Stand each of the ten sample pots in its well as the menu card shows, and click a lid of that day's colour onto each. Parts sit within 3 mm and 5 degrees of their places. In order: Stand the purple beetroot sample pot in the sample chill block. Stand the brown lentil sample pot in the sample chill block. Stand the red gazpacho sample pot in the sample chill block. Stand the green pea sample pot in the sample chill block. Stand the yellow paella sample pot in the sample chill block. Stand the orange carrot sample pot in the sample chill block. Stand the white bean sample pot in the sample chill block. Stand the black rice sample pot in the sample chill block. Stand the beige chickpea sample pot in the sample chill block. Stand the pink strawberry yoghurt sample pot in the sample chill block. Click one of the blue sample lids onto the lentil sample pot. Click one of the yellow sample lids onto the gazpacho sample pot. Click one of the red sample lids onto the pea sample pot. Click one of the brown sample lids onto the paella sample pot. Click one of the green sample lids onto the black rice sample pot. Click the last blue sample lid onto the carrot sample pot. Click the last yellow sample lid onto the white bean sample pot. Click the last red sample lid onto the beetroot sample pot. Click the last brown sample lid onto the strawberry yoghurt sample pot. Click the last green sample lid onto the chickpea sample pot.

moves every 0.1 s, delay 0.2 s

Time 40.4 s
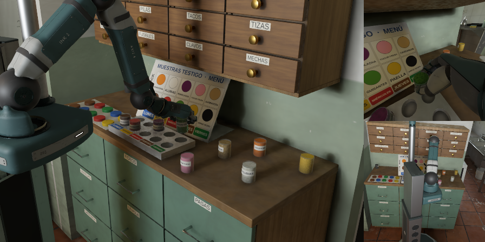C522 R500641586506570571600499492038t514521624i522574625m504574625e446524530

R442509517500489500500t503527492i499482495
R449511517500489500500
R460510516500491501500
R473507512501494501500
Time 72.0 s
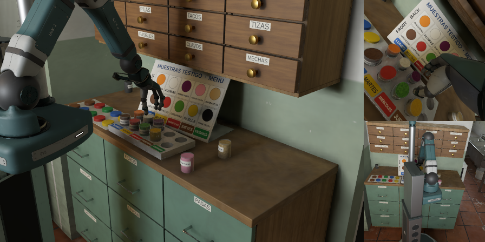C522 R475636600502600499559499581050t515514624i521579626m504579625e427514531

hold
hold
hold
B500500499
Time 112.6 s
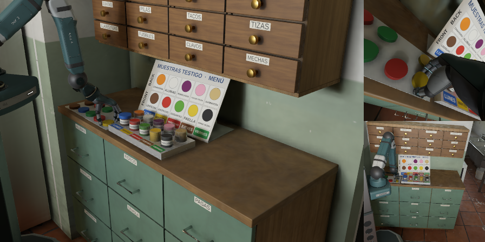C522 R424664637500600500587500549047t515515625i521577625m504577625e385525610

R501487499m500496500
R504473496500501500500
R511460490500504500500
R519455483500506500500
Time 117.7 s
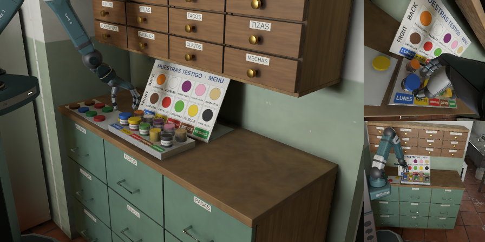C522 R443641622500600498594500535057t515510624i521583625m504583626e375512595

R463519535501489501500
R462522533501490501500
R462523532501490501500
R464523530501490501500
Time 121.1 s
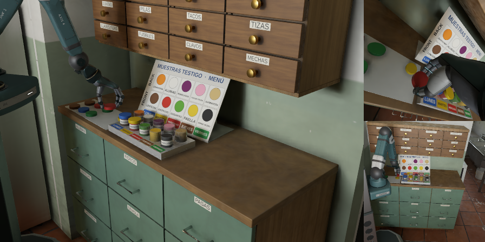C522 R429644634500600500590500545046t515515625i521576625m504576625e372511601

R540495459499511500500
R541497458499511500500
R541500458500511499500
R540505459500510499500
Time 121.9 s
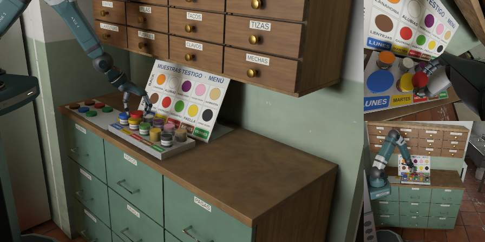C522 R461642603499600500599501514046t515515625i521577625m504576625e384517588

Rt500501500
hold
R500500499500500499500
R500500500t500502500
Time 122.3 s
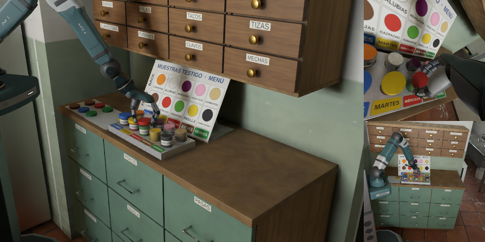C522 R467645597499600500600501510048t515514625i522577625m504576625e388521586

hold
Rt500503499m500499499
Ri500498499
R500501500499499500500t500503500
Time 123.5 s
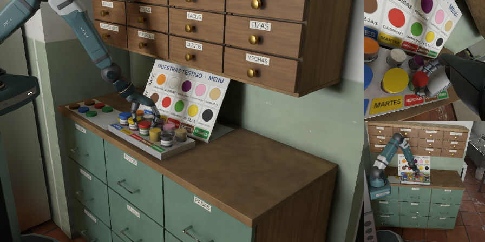C522 R467650597499600498599501513044t515517624i522576625m504576625e391523586

hold
Ri498477494
R499511500
hold
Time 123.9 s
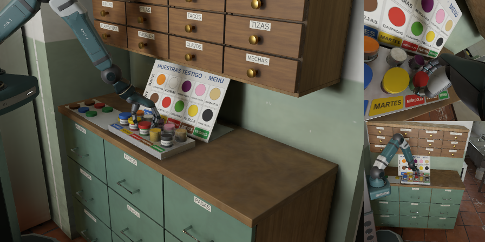C522 R468651597500600498599500513043t515516624i522574625m503574624e392524586

R499508500
R499504500
R499501500t502521496i499488498m501494499
R499501500t500499500i500499500m500499500
Rt500498500i500502500m500502500
Rt500496500i500504500m500504500
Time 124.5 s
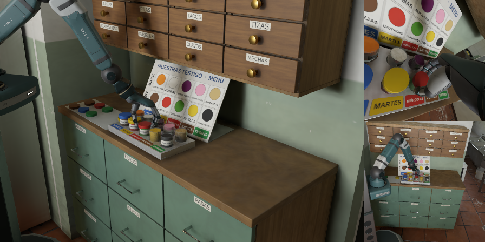C522 R467650597500600498599501513043t515516624i522575625m503574624e391524586

Rt500495500i500506500m500506500
R500500500t500497500i499506500m501506501
Rt500499500i499502500m501502501
R500494500t500502500
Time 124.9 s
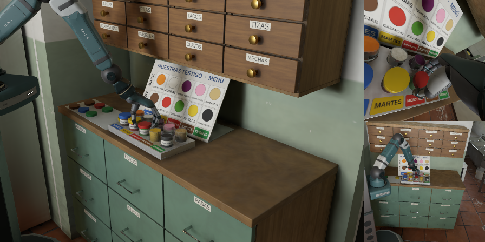C522 R467651597499600498599501513052t515511624i522579625m503579624e392524586

R499485501
R495478506500499500500t501500500i500501500m500502500
R488477515500497500500t500499500m500502500
R480482526500494500500
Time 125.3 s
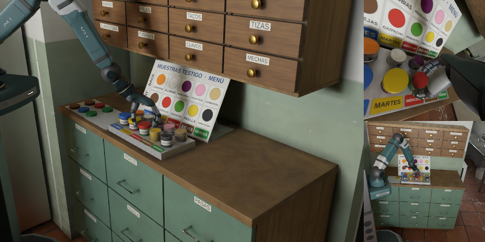C522 R467648597499600498599501513055t515511624i521581625m504581625e390522586

R473489537500492500500
R468496544500490500500
R466501547500489500500
R465505548500488500500
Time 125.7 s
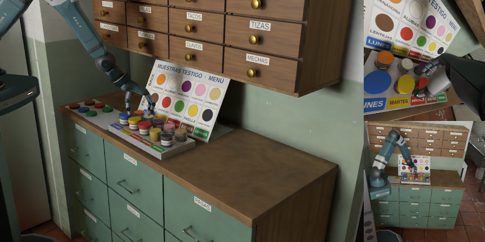C522 R460641607500600498598501521057t515511624i521582625m504583625e382516589

R465507548501488501500
R465508549501488501500
R465508548501488500500
R465508549501487500500
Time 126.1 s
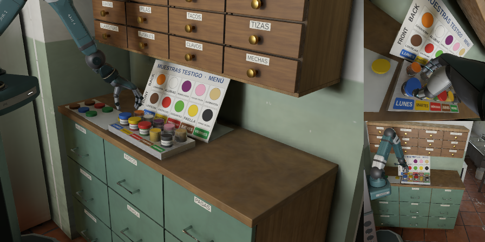C522 R446642625500600498593501537057t515511624i521582625m504583625e377514597

R464509549501487500500
R464509549500487501500
R464509548500487501500
R464508548501487500500
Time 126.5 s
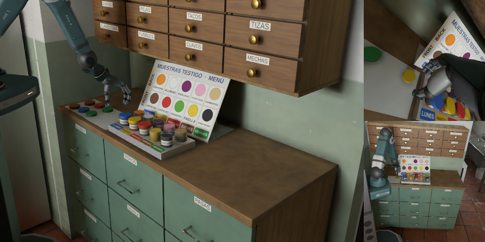C522 R432645644501600499585500553057t515511624i521582625m504583625e374514606

R464509548501487500500
R464509549501487500500
R464509549501487500500
R463509548501487501500
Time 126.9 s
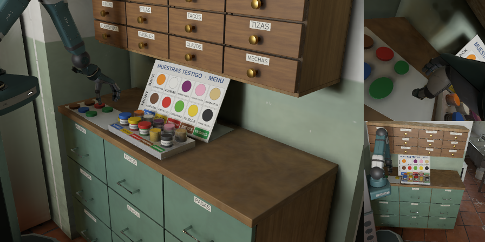C522 R418649663500600499574500568057t515511624i521582625m504583625e370517616

R463509548501488501500
R464510547501488501500
R464511547501488500500
R467511542501490500500
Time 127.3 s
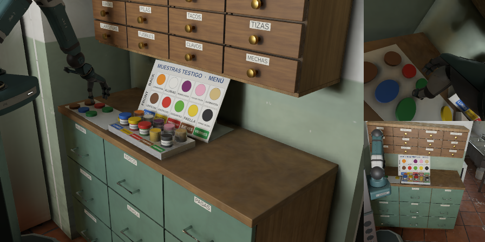C522 R404653682500600499560500580057t515511624i521582625m504583625e366521626

R474510533501492501500
R482507522
R491503510501498500500
hold
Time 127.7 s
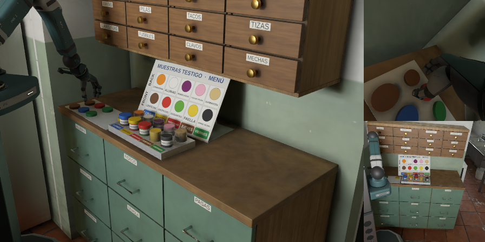C522 R391657698500600499548500588057t515511624i521582625m504583625e361526636

R499499500
hold
hold
R501506500
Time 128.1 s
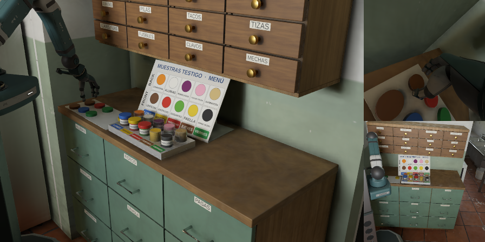C522 R389658701500600500546500589057t515511624i521582625m504583625e360527637

R502512499
R501514499
R500513499t500506500i500494500m500494500
R500509500t500512500i500488500m500488500
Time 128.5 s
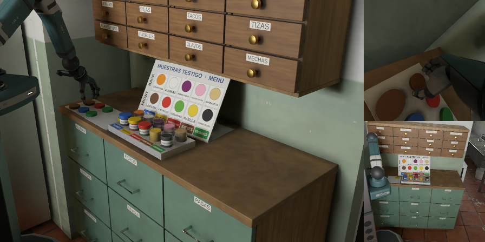C522 R389661701500600500546500589057t515511624i521582625m504583625e361529638

Rt500512500i500488500m500488500
R500501500t500501500i499500500m500502500
Rt501506499i499500499m500503499
R500502499t501508498i500498499m500502499
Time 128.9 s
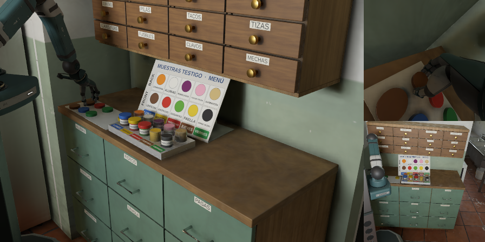C522 R389664701500600500546500589046t515514625i522576626m504575626e362531640

Rt501509499i500495500m500497500
R500499500i500494500m500497500
R501491499
R503480496500501500500
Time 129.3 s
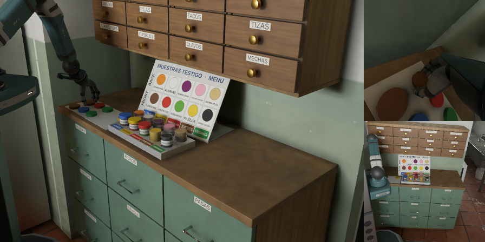C522 R389664701500600500546500589047t515516624i521578625m504577625e362532640

R509472487500503500500t500508499
R517470477500506500500
R525475467500509501500
R532481459499511501500
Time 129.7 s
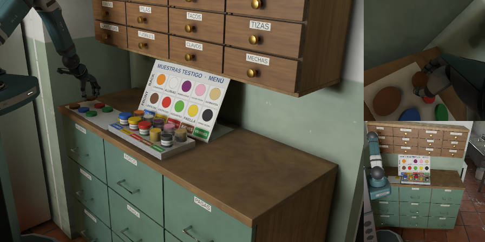C522 R392655697500600500549500587046t515516624i521577626m504577625e361526636

R535486454499512500500
R537490452499512500500
R537492452499513500500
R538493451500514500500
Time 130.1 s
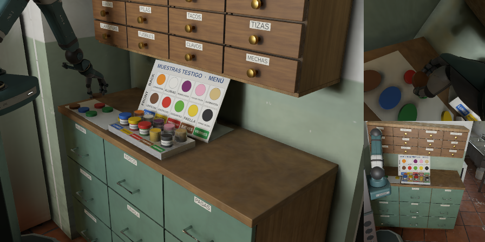C522 R404648681500600500562500578046t515516624i521577626m504577625e363518624

R538494451500514500500
R538495450499514500500
R539494450499514500500
R538494450499514499500
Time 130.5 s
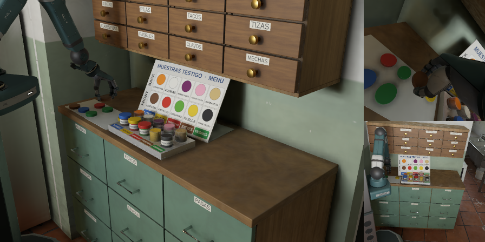C522 R419645662499600500576500565046t515516624i521577626m504577625e368515614

R538495450499514499500
R538495450499514500500
R539495449499514500500
R538495449500513499500
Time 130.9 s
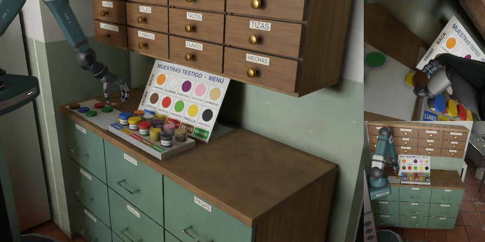C522 R434643643499600500587501549046t515516624i521577626m504577625e372513605

R538495449500513499500
R538495450500513500500
R538496449499512500500
R538497449499512500500
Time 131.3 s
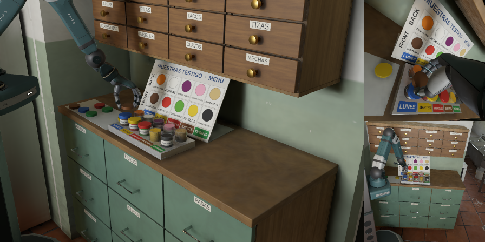C522 R449641624499600500595500531046t515516624i521577626m504577625e377514597

R537498449500512499500
R536501450500511499500
R536505450499510499500
R535509452499509500500t501506499i500495499
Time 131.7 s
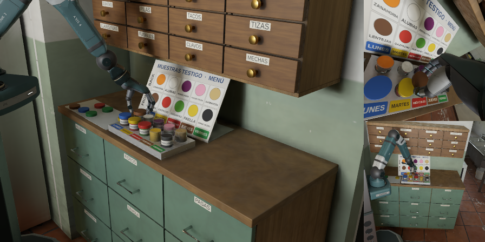C522 R464640604499600501599501514046t515516624i521577626m504577625e383516589

R528513461500508500500t500502500i500498500m500499500
R520515471500505499500t500501500i500499500
R510510484t500501500i500499500
R504504493500501499500i500499500
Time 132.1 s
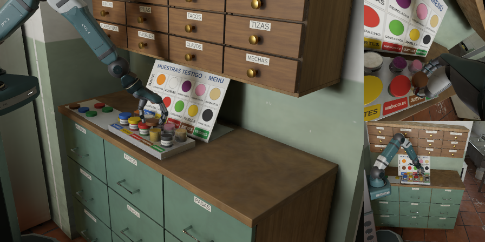C522 R476644587499600501600501502047t515515624i521578625m504577626e390522582

hold
hold
R500502499501501499500t500502500
R500504500502503498500t500503500
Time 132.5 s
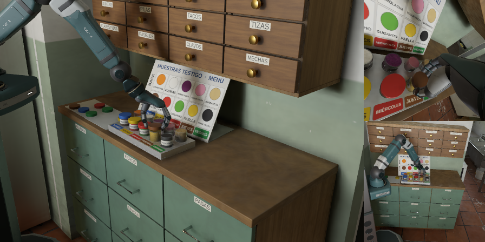C522 R478645585500600500600500500048t515515624i521578626m504577626e393525580

R499507500
R500509500t501507499i499495499m500497499
R500511500t502521496i499486497m501492498
R500512500t503534491i499478495m501488497
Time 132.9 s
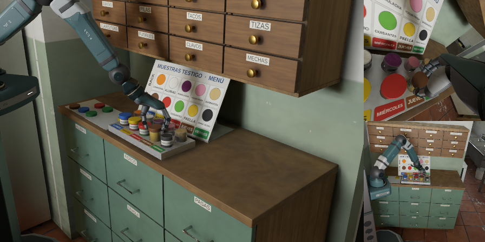C522 R478647585502600502600498498048t515515624i521578626m504577626e394526580

R500511500t503538488i499476494m501487496
R499513500t503538488i499476494m500487497
R499514500
hold
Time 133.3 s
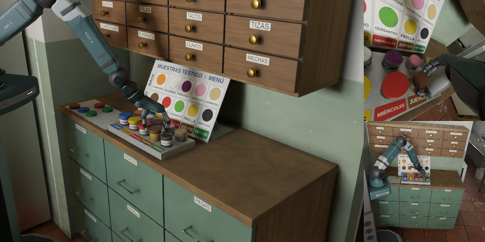C522 R478650585502600502600498498043t515517624i521576625m504575625e396528580

hold
R500506500
R500502500t502529493i499482496m501490498
R500501500t501510498i500494499m500497499
R499500500t500499500i500501500m500501500
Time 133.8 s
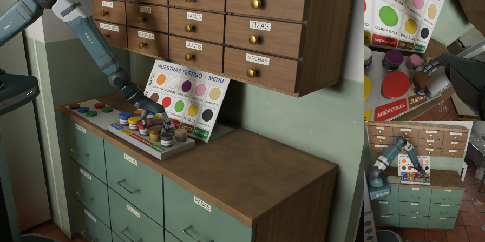C522 R478650585503600502600498498043t515517624i521576625m503575625e396528580

Rt500497500i500503500m500503500
Rt500496500i500504500m500505500
Rt500495500i500505500m501506500
Rt500497500m501503500
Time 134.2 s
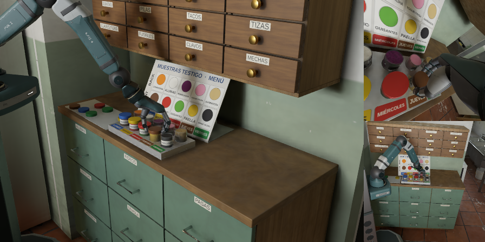C522 R478650585502600502600498498048t515515624i521578625m503577625e395528580

R500498500t500499500i500501500
R500491501t500501500
R498482503t500499500i500501500m500501500
R493477510500498500500t500499500
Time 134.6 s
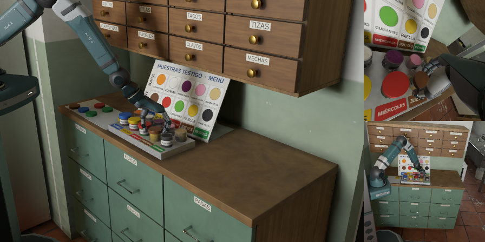C522 R478650585502600502600498498056t515511624i521582625m504582625e395528580

R487477519500496500500
R479482531500493500500
R473489540500491500500
R470496545500490501500
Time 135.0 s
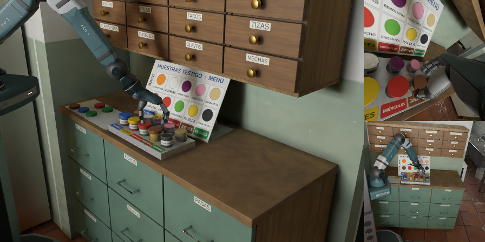C522 R475642589502600502600498501057t515510624i521583625m504583625e390522582

R469500547500489501500
R469502548500489500500
R469504548500488500500
R468505549500488501500
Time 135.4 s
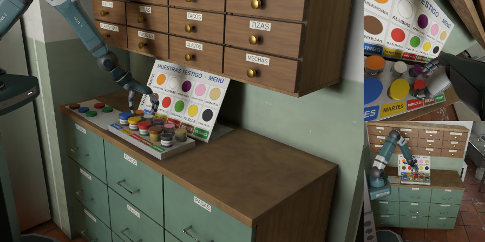C522 R464639606501600502599498514057t515510624i521583625m504583625e383516588

R468507549500488501500
R468508548500488500500
R469509548500488500500
R469510548500487501500
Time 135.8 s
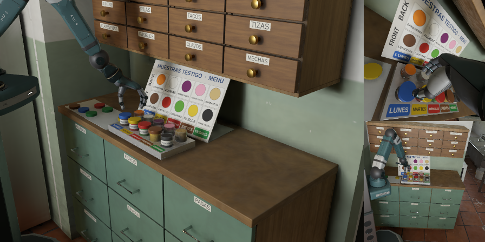C522 R451641624501600501595499531057t515510624i521583625m504583625e379515596

R469512548500487501500
R468514547500487500500
R468515547500487500500
R469516547500488501500
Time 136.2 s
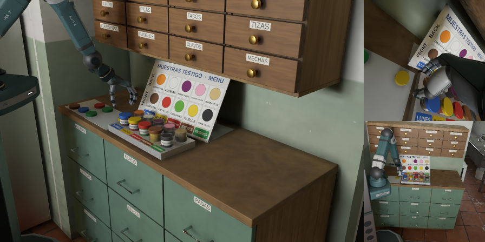C522 R439645643501600501588499548057t515510624i521583625m504583625e377516605

R469516547500488501500
R469517546500488500500
R470516544500488500500
R474514537500490500500
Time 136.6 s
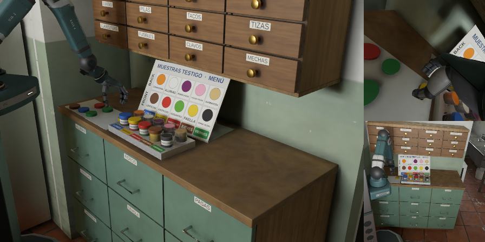C522 R426652661500600500578500563057t515510624i521583625m504583625e375520616

R481510528500493500500
R489505516
hold
R498500501501500500500
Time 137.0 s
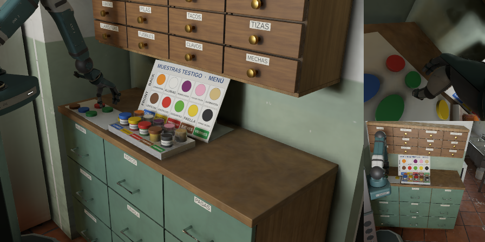C522 R416657676500600499568500573057t515510624i521583625m504583625e373525625

hold
R499500500
R499501500
R500505499
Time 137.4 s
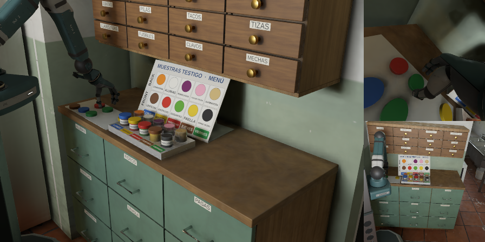C522 R415658677500600500568500574057t515510624i521583625m504583625e373525626

R500511499
R501514499
R500513500t500507500i500493500m500495500
R500509500t500513500i500487500m500489500
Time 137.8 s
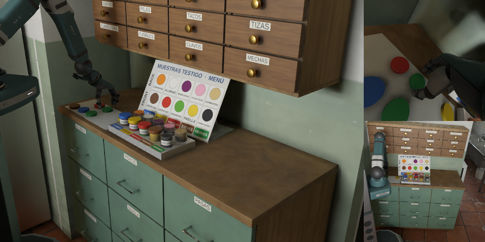C522 R415660677500600500568500574057t515510624i521583625m504583625e374527627

Rt500512500i500488500m500489500
Rt500501500i500501500m500502500
R500502499t501506500i499499500m500503500
Rt501508499
